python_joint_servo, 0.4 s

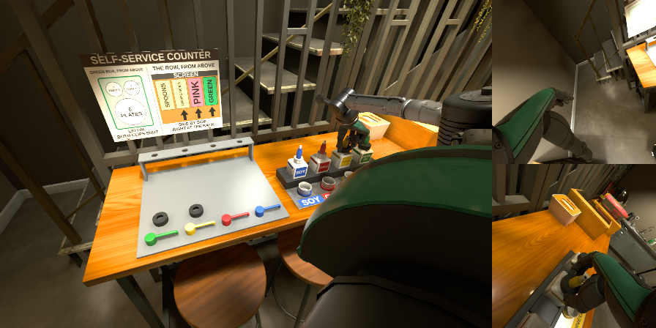R joints 44 95 -61 68 61 -71 90, 278 -793 115, 0 -1 -100, -27 -96 1, 34, tips 15 21 124, 24 71 126, 6 70 126, -9 40 59, -21 40 54. L joints 23 118 24 99 117 -92 19, 325 376 537, 0 0 -100, -100 0 0, 96, tips 15 12 123, 21 -106 124, 4 -106 125, -13 -107 122, -28 -104 102. Torso joints 400. Base. Head -45 36. Camera 67 -62 524, 57 -57 -59, -71 -71 1
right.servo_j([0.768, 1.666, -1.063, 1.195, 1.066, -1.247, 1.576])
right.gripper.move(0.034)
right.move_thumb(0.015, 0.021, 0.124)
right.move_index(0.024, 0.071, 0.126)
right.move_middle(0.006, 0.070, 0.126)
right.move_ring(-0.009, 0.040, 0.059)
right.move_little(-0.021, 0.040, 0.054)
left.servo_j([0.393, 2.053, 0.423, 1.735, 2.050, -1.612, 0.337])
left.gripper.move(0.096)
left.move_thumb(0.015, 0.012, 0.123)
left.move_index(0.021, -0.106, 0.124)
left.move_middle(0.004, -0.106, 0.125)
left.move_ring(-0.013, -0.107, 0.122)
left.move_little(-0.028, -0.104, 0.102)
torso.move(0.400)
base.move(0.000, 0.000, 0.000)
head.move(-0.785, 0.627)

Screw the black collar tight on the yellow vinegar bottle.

right.servo_j([0.772, 1.575, -0.984, 1.096, 1.005, -1.409, 1.690])
right.gripper.move(0.038)
right.move_thumb(0.015, 0.019, 0.124)
right.move_index(0.024, 0.073, 0.125)
right.move_middle(0.006, 0.072, 0.126)
right.move_ring(-0.009, 0.040, 0.060)
right.move_little(-0.021, 0.040, 0.055)
left.servo_j([0.402, 2.048, 0.422, 1.738, 2.049, -1.617, 0.339])
